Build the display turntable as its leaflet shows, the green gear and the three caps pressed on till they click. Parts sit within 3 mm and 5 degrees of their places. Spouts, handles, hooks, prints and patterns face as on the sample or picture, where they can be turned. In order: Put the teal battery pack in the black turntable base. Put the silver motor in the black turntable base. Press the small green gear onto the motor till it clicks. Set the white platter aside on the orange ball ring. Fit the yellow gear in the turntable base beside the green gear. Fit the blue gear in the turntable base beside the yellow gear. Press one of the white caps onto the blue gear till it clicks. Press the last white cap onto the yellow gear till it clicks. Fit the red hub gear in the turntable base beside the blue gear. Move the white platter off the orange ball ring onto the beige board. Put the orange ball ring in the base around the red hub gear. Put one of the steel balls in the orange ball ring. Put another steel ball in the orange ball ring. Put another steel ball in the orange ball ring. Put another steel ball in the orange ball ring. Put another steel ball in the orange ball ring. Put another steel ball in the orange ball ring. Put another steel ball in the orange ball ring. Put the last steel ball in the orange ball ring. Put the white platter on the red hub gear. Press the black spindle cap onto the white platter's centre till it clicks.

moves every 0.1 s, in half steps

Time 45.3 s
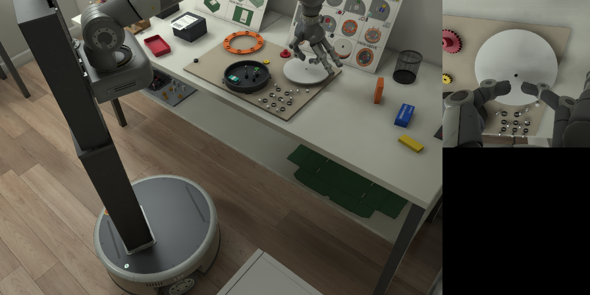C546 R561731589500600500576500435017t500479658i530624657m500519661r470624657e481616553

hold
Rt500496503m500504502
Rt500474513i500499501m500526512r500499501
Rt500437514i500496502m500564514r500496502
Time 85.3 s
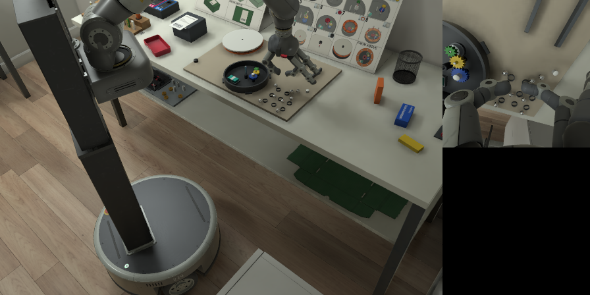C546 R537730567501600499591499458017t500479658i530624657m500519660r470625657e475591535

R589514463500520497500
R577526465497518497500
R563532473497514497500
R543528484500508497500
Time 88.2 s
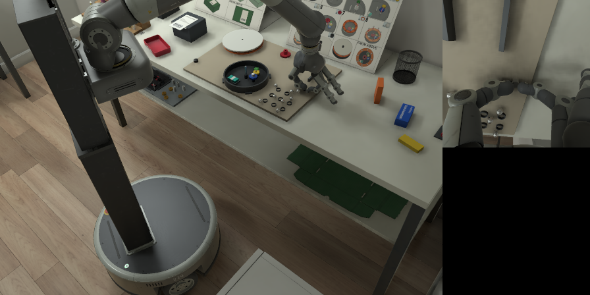C546 R558744559503600498583496445006t500484658i530618663m500512660r470618663e484611535

R500488500i500492506r500492506
R493474504i500492505r500492506
R481458512i500492505r500492505
R465450522i500492505
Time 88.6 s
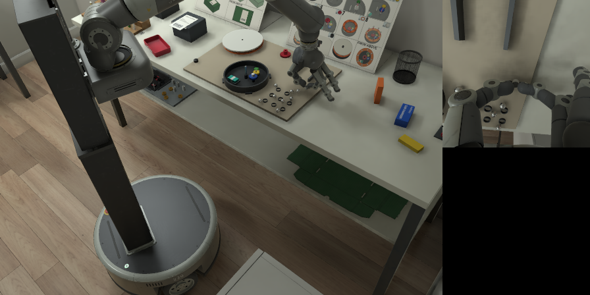C546 R556738560503600498583496445006t500484658i530608670m500512660r470609669e482606535

R447452531501500501500i500492505r500498501e472440502
R431464541i500492504r500496502
R420482546500500503500i500495502r500495503
R414494552
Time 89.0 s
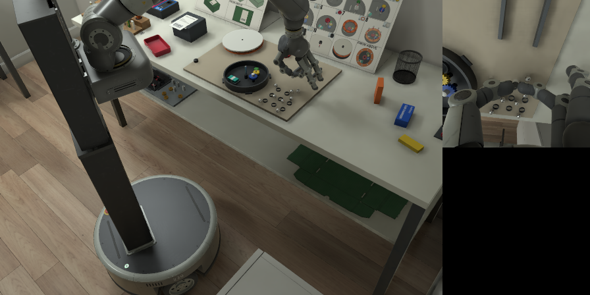C546 R542731568503600499583497444006t500484658i530599675m500512660r470603673e475593538

R414498552501498504500i500496502r500496502
R414500549
R414502549
R421502547501500501500r500498501
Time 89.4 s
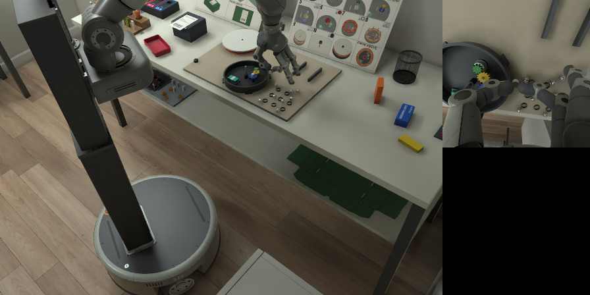C546 R525731578501600499584498445006t500484658i530595676m500512660r470599675e469586545

R434506541
R451510530
R468508519500500503500e497500506
R483504511e503502497
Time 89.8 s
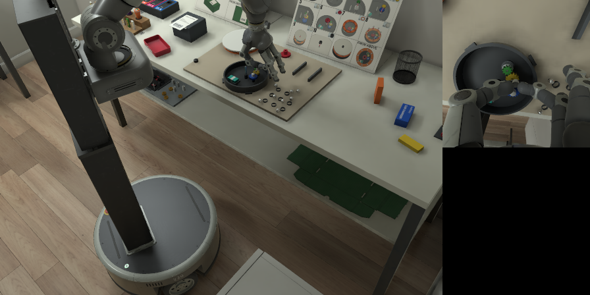C546 R511732586501600500584499445006t500484658i530595677m500512660r470598675e465583550

R494502503501500501500e503500497
hold
hold
hold
R499502499
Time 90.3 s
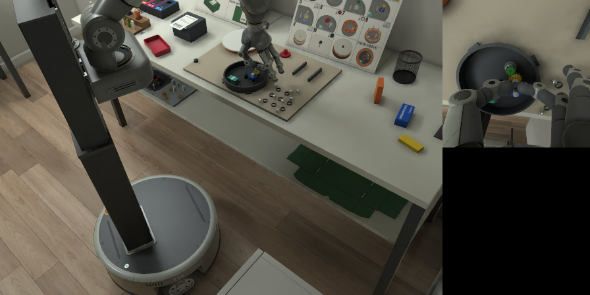C546 R510733587500600500584500445006t500484658i530595677m500512660r470598675e466583549

R497504497
R499508499
R500510500
R500510500
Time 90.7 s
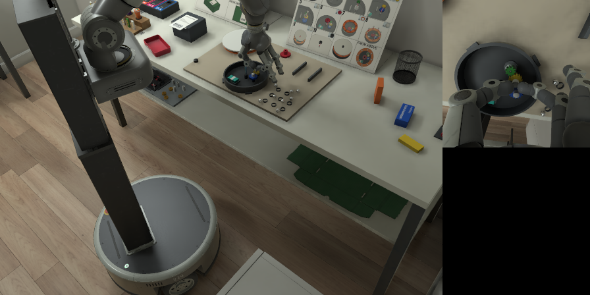C546 R510734587500600500584500445006t500484658i530595677m500512660r470598675e466584550

R500510500
hold
R500502500
hold
hold
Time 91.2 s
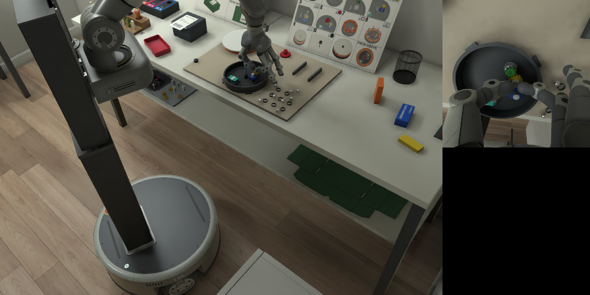C546 R510735587500600500584500445006t500484658i530595677m500512660r470598675e467585550

R500508500t500510494i500503498m500484491r500501499
R500514500t500515490m500477485
R500520500i500501499r500500499
R500526500r500498501
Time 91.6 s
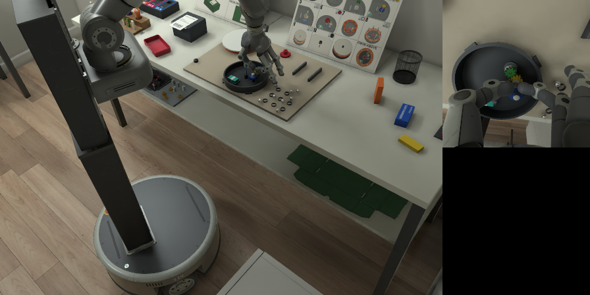C546 R510736587500600500584500445006t500484657i530597675m500513659r470598675e467585550

R500530500t500515491i500498501m500476485r500497501
R500532500t500515492
hold
hold
R500520500
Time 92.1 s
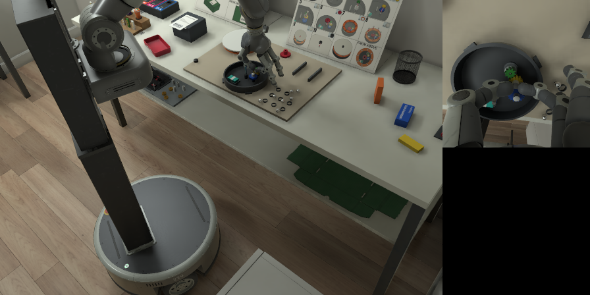C546 R510736587501600501584500445007t500483656i530595676m500513658r470595676e467586551

R500510500
R500502500
R500494500
R500494500
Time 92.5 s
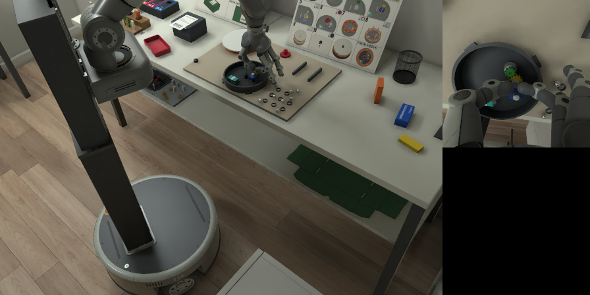C546 R510736586500600500584500445005t500484658i530595676m500512660r470595676e467585550

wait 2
Rt500508495m500487492
Rt500500499m500499500
Rt500498500m500501500
Rt500497500m500503500
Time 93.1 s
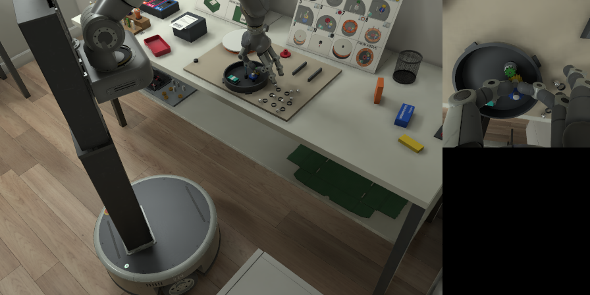C546 R510735586500600500584500445006t500483658i530595676m500512661r470595676e467585550

Rt500495500m500505500
Rt500496500i500511494m500505500r500511494
Rt500498500i500517491r500517491
Ri500517490r500517490
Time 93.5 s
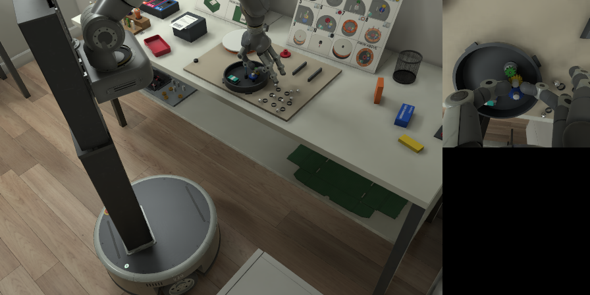C546 R510735587500600500584500445015t500479658i530607670m500517661r470607670e466585550

Ri500516490r500515490
Rt500501500i500513490r500513490
Ri500511492
Rr500507495
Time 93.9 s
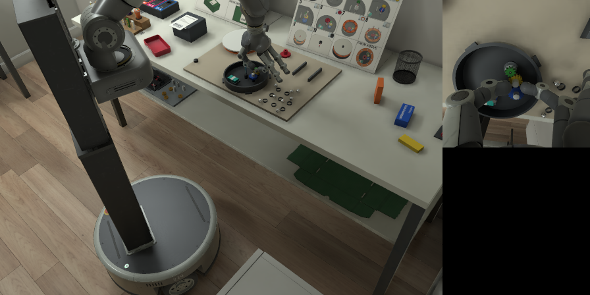C546 R510735587500600500584500445015t500480658i530622659m500517661r470621659e466585550

Ri500504497r500504497
hold
hold
R500492500t500496500m500504500r500503498
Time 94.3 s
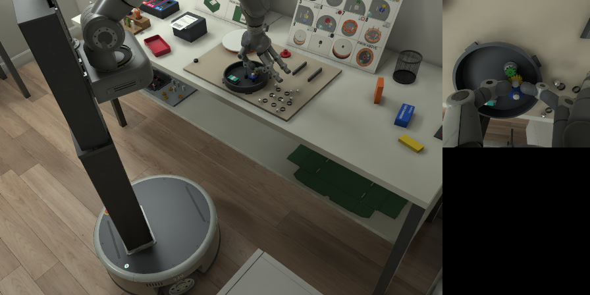C546 R510735587500600500584500445014t500480658i530625657m500517661r470622660e466585550

R503484503
R512484513500498500500r500503497
R522490526500496500500r500501499
R540496545500494500500
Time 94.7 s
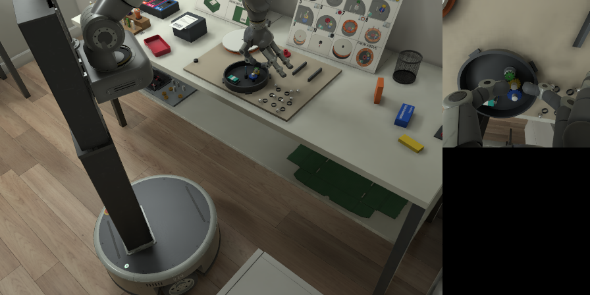C546 R513732591500600500585500447022t500476658i530624657m500521661r470625657e466585551

R555500561499490499500
R567500574499488499500
R573500583499488499500
R576502585501488499500e526574536
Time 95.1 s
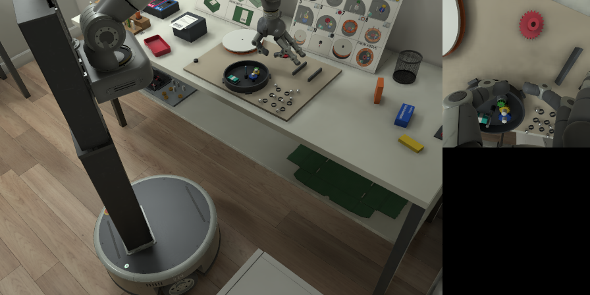C546 R528732608500600499589499455022t500476658i530624657m500521661r470625657e471596559

R576502583501488499500e524582537
R566506572500490497500e517580539
R554508559500490497500
R537508539
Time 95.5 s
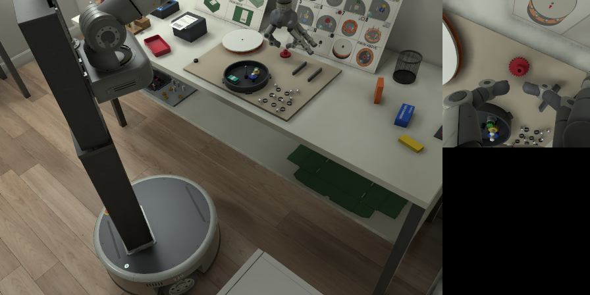C546 R542734622500600499592499462022t500476658i530624657m500521661r470625657e475614567

R525506523502496496500
R511502512
R503500503501500499500
hold
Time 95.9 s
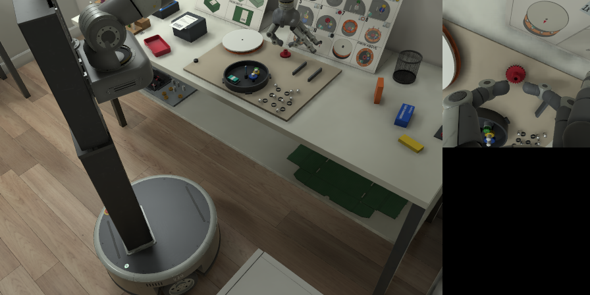C546 R544734624502600500593498463022t500476658i530624657m500521661r470625657e475619569

hold
hold
R500508500
R500518500
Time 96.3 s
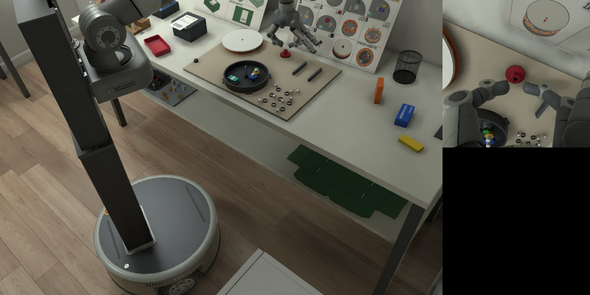C546 R544736624502600500593498463022t500476658i530624657m500521661r470625657e475619569

R500524500
R500524500
R500516500
R500508500
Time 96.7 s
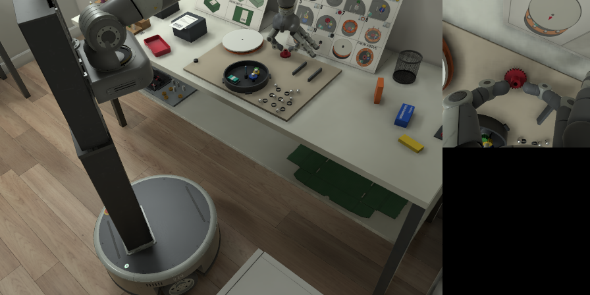C546 R544740624502600500593498463022t500476658i530624657m500521661r470625657e476623569

R500504500
hold
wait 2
Rt500506500m500494500
hold
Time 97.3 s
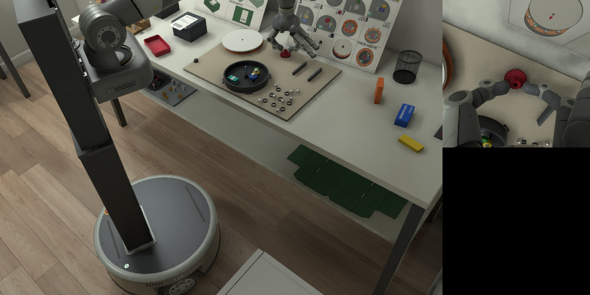C546 R544740624502600500593498463022t500476658i530624657m500521661r470625657e476623570

hold
Rt500504500m500494500
Rt500499500m500498500
Rt500500498i500499500m500496497r500499501
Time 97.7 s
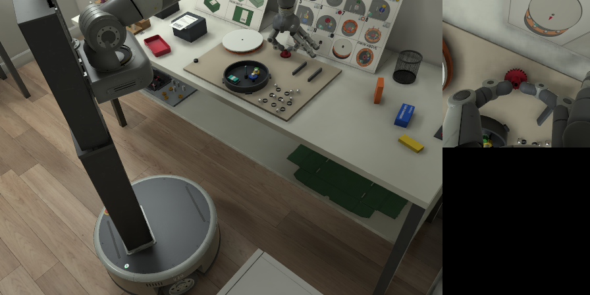C546 R544740624502600500593498463011t500481659i530624657m500515661r470625657e476623570

Rt500503497i500496503m500493495r500493506
Rt500505496i500492507m500491494
R500496500i500492506r500492506
R499488499t500506497i500494505m500490496r500492506
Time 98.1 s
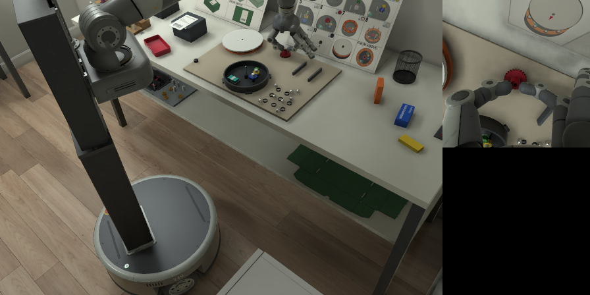C546 R544740624502600500593498463011t500480658i530615665m500515660r470618662e476623570

R493472493i500495504r500492506
R483454485i500493504r500492505
R468442472i500496503r500492505
R449436458m500491495r500492505
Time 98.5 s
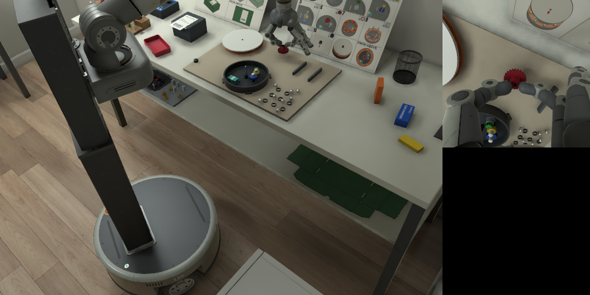C546 R540731621502600500593498462011t500480658i530605672m500514661r470608669e474611566

R435440446r500492505
R425452436497502500500r500492505
R420472433r500493504e464414457
R418488431
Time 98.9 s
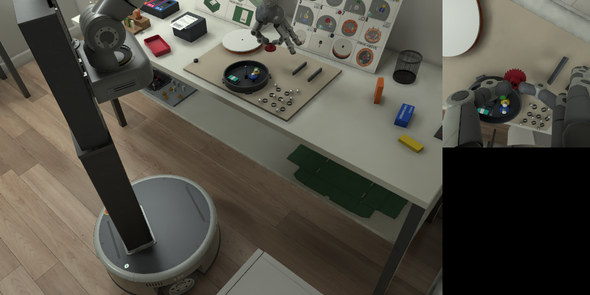C546 R524721608503600499592497462011t500480658i530608671m500514661r470599675e466588557

R418498431
R420500433499502501500
R427502440
R436506447
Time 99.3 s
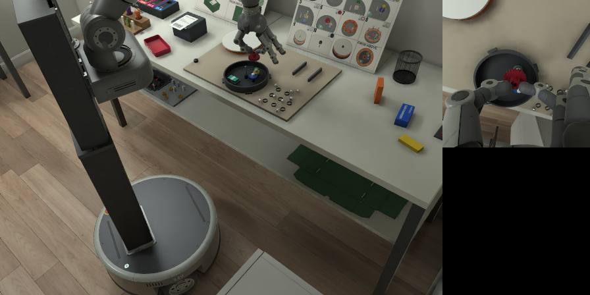C546 R507721593503600499592497461011t500480658i530608671m500514661r470597676e458576550

R453510459
R470510474
R485506487500500500500
hold
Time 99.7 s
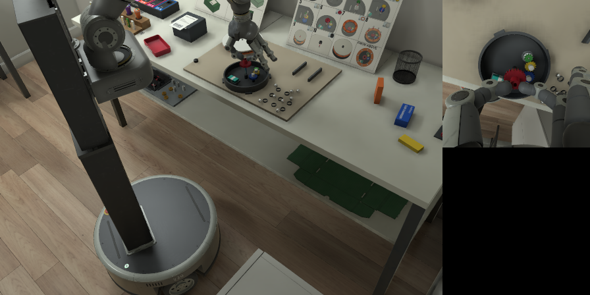C546 R499723587503600499592497461011t500480658i530608671m500514661r470597676e455573549

hold
R500500500499500501500
hold
hold
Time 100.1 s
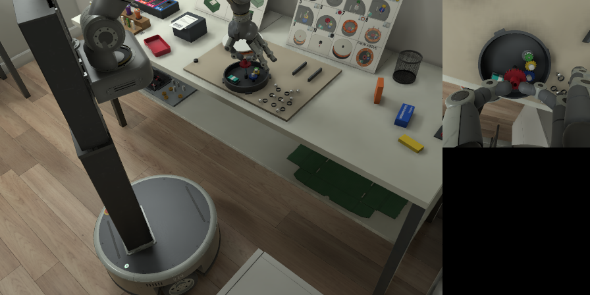C546 R499723587503600499592497461011t500480658i530608671m500514661r470597676e456573549

R500502500
R500504500
R500506500
R500508500
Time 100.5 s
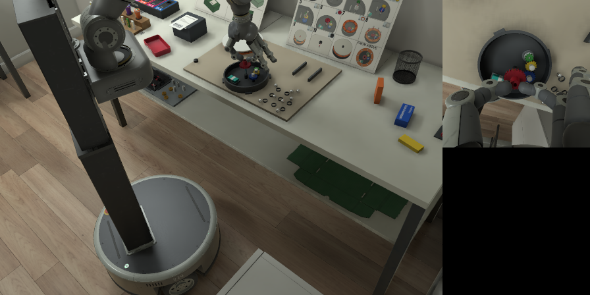C546 R499724587503600499592497461011t500480658i530608671m500514661r470597676e456573549

R500514500
R500518500
R500520500
R500520500
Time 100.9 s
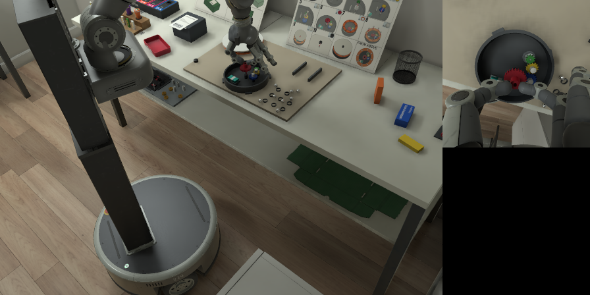C546 R499727587503600499592497461011t500480658i530608671m500514660r470597676e458575550

R500520500
R500520500
R499520501
R497520500
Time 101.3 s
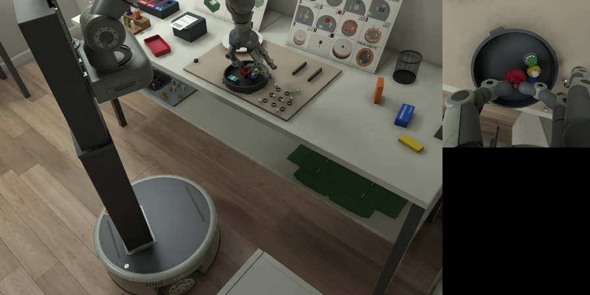C546 R499732587503600498592497461011t500481658i530608671m500515661r470597676e460578552

R499514499
R500508500
hold
hold
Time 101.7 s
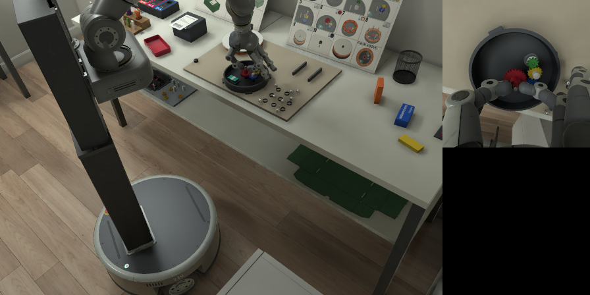C546 R499734587503600499592497461011t500481658i530608671m500515661r470597676e461580553

hold
Rt500503498m500495497
Rt500500501m500499500
Rt500498500m500502500
Rt500497500m500503500
Rt500496500m500504500
Rt500499500i500508495m500504500r500512493
Ri500511492r500519488
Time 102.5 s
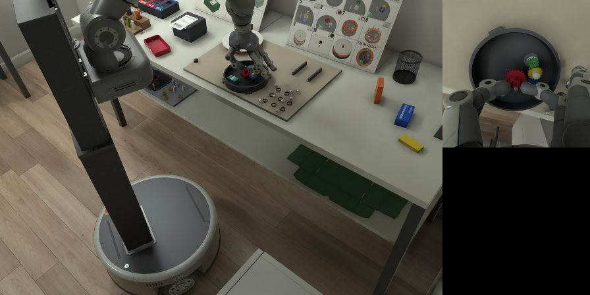C546 R499734587503600499592497461018t500478658i530609670m500518661r470599675e461580553

Ri500509493r500520487
R500496500i500505496r500515489
R500488500i500505496r500510492
R500480508i500506495r500507494
